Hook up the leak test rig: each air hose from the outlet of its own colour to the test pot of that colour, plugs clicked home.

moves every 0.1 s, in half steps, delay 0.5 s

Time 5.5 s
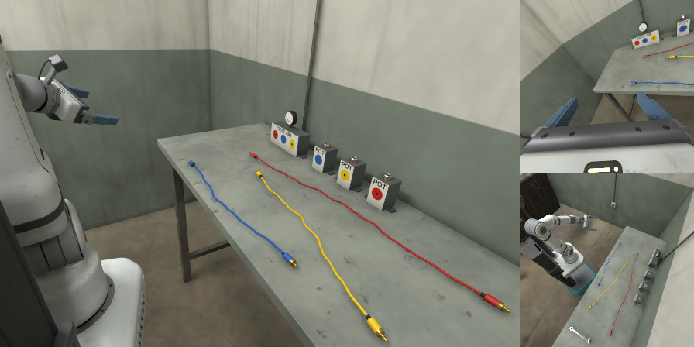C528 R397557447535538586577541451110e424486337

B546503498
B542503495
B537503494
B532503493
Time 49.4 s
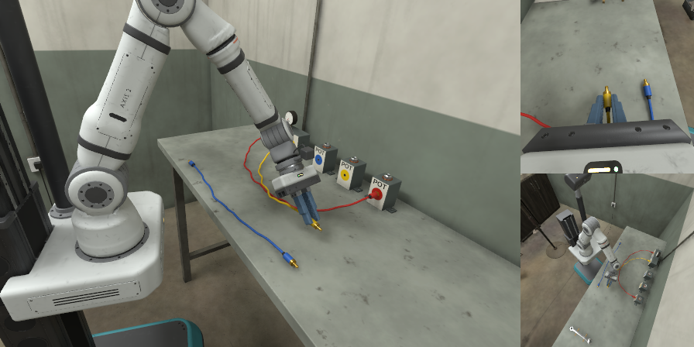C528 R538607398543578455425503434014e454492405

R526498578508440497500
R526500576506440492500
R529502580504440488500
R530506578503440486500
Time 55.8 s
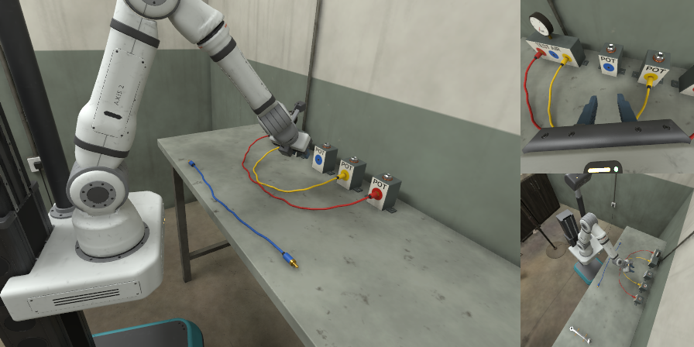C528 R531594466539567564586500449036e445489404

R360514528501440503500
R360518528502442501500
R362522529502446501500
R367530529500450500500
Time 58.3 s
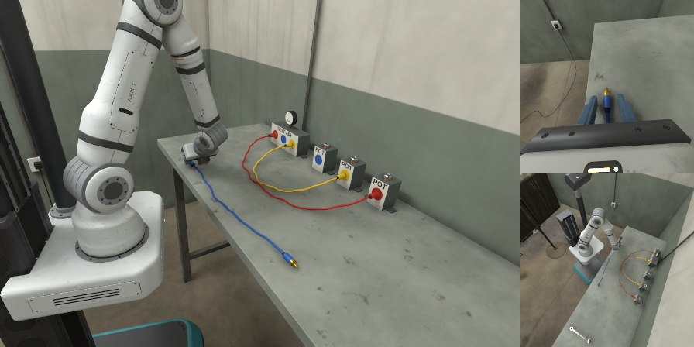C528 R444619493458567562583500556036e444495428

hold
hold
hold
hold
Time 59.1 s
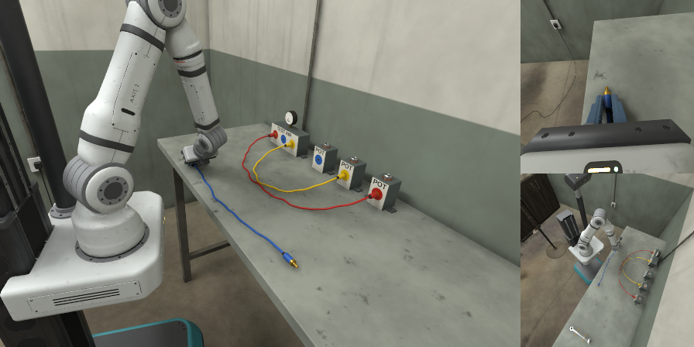C528 R444620492458567562583500556015e445495429

R535444520502518487500
R559440534496530485500
R582448546489542486500
R592462549487552491500
R594476550485556495500
R589484545487558495500
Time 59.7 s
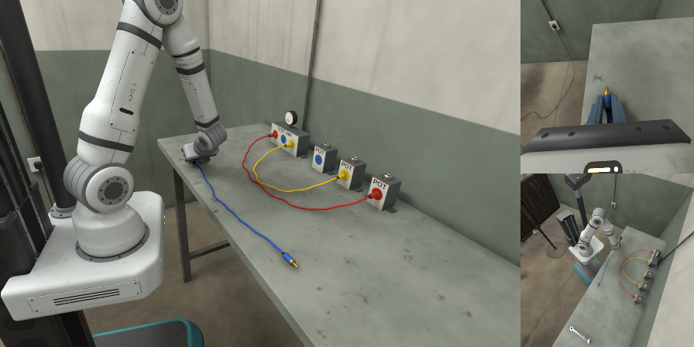C528 R445615494462567564584497554014e440492423

R586492543490558497500
R582496542492558498500
R583500540496558500500
R581502539498558499500
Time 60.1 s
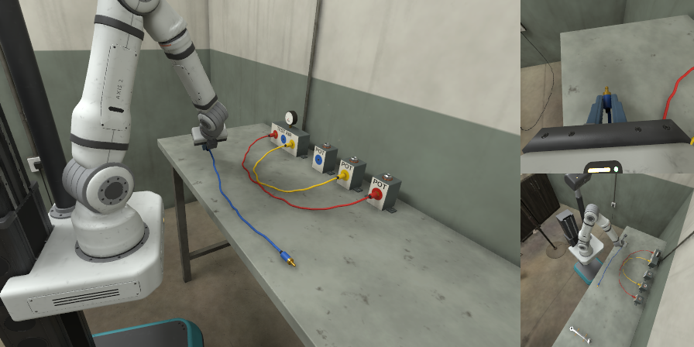C528 R464605503491575566597493522014e435489418

R579504538501558498500
R579504540504558497500
R580508541508558497500
R584510542511558496500
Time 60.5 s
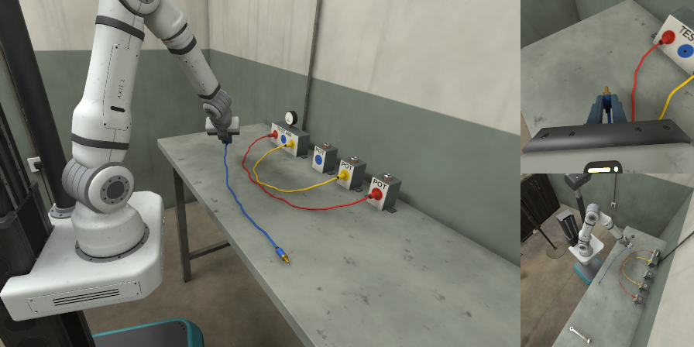C528 R479604511514578561599492488014e436491423

R585512545514556494500
R583514544515552492500
R576518541515544492500
R565520535514534494500
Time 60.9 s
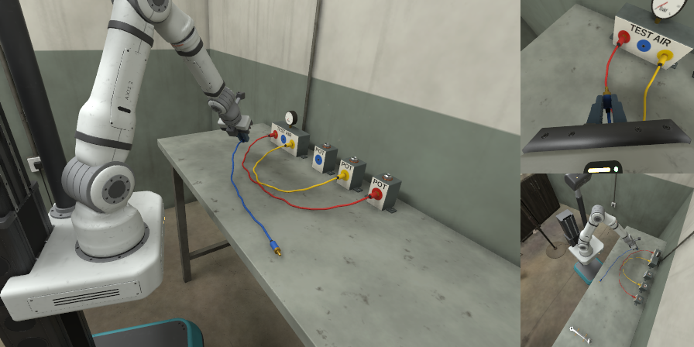C528 R495605518537577552586493450014e439495433

R547518526511520496500
R529512517506510496500
R514506507
hold
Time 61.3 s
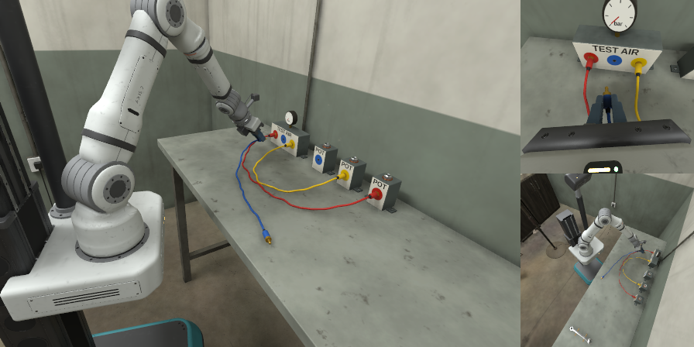C528 R511607527557571542562496421014e445504445

hold
hold
hold
R505500503499498502500
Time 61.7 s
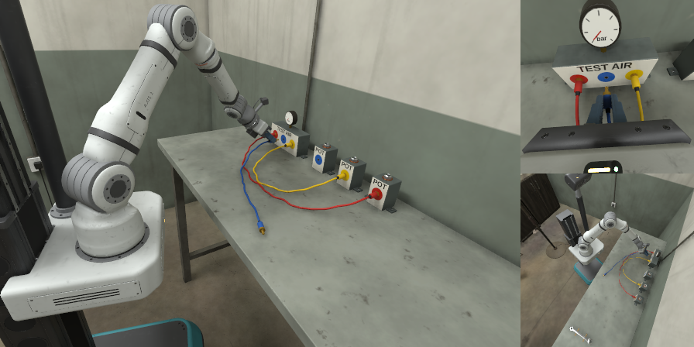C528 R520610532564567538551500414014e448509450

R512500508
R517502511
R519502512
R519500512
R519498512
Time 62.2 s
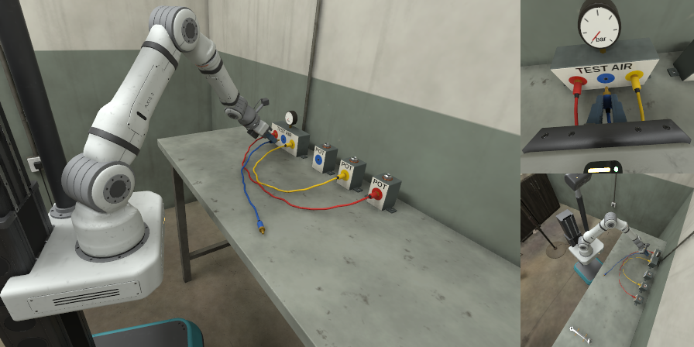C528 R520610532564567538551500414014e448509450

R519500512
R521500513500500500500
R528500516
R533500519
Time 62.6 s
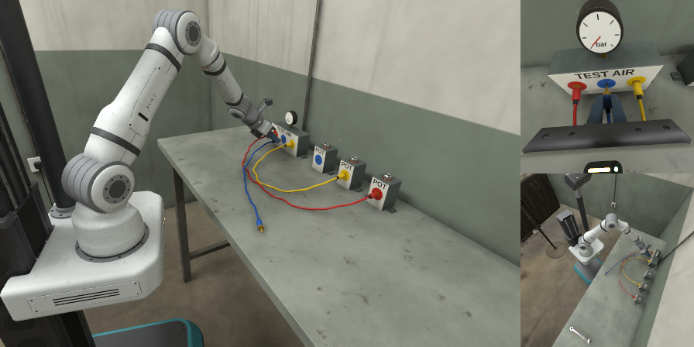C528 R524611534564567538551500414014e450511451

R535500520
R538502522
hold
hold
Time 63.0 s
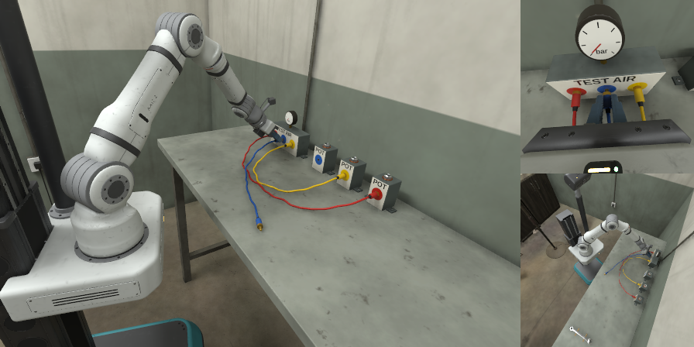C528 R526610535563568538552500414014e452512452

hold
R521500511
R512500506
R504500502
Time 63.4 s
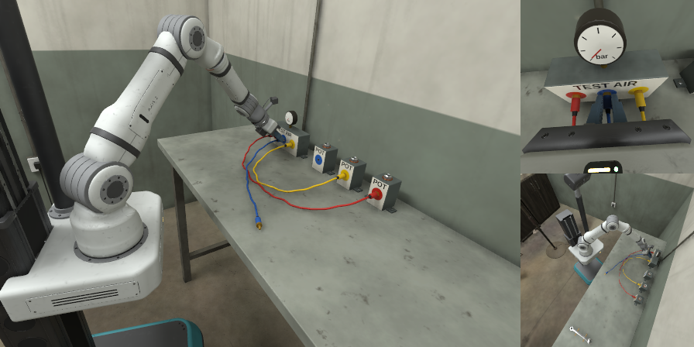C528 R528610536562569537552500414015e453513453

R498500499
R496500498
hold
R496500498
hold
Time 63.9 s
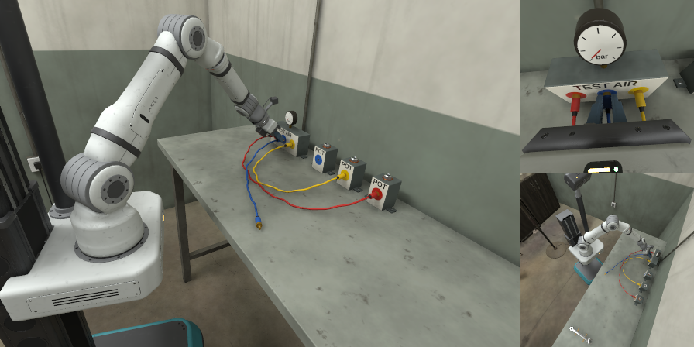C528 R528610536563568538552500414014e452513452

hold
R498500499500500500522
R500500500
hold
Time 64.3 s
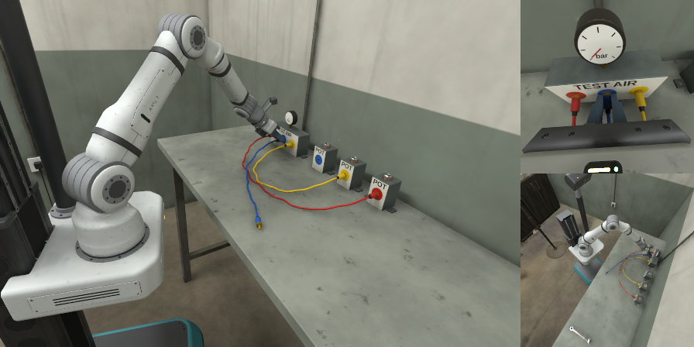C528 R528611536563567538552500414014e452513452

R500500500
hold
hold
hold
hold
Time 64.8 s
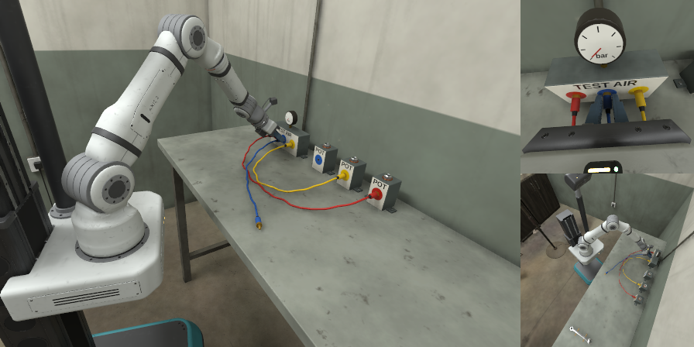C528 R528611536563567538552500414027e452513453

R495482493500500500503
R489464481500502500500
R481444454500512500500
R476442427500526500500
R473446399500538500500
R470456377497548501500
